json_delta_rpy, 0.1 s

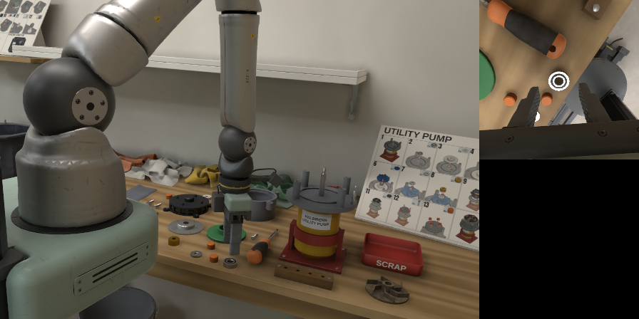R 367 -78 54, 0 -1 -100, -71 -71 1, 50. Base. Camera -325 -480 448, 84 48 -25, 51 -86 7

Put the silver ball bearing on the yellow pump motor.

{}
